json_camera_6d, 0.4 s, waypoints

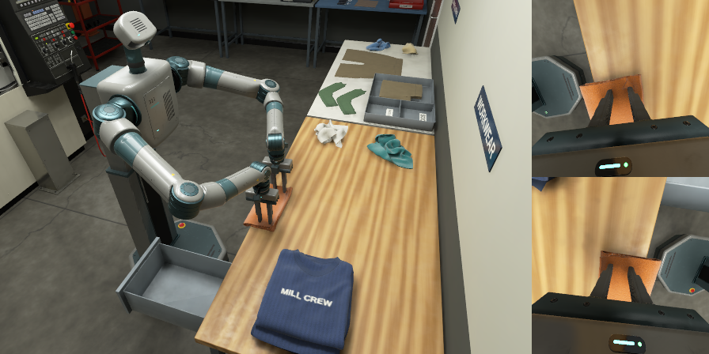R -3 183 1509, 8 79 61, -94 -14 30, 35. L 66 57 1660, 10 79 60, 94 12 -31, 35. Base. Camera 1941, -2 -77 -63
{"right": {"position": [-0.003, 0.183, 1.509], "rotation": [-0.322, 0.604, -0.729, -0.943, -0.136, 0.303], "gripper": 0.035}, "left": {"position": [0.066, 0.057, 1.660], "rotation": [0.322, -0.597, 0.735, 0.942, 0.123, -0.313], "gripper": 0.035}, "base": [0.000, 0.000, 0.000]}

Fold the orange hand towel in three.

{"right": {"position": [-0.005, 0.179, 1.506], "rotation": [-0.330, 0.601, -0.728, -0.940, -0.139, 0.312], "gripper": 0.038}, "left": {"position": [0.063, 0.052, 1.658], "rotation": [0.322, -0.603, 0.729, 0.941, 0.122, -0.315], "gripper": 0.038}, "base": [0.001, 0.000, 0.000]}
